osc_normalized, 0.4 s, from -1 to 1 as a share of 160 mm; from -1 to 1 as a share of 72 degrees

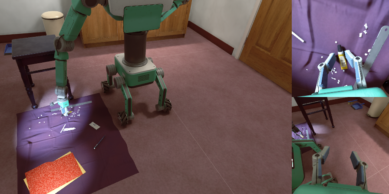R 344 -134 451, 40 71 -58, 79 -59 -18, 60. L 44 583 22, -4 11 -99, 91 41 0, 28. Base. Camera -1211 550 1125, 68 -37 -63, -44 -89 5

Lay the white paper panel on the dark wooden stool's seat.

[0.000, 0.000, 0.000, 0.000, 0.000, 0.000, -0.03, -0.071, -0.082, 0.276, 0.005, 0.024, 0.084, 0.41, 0.000, 0.000, 0.000]
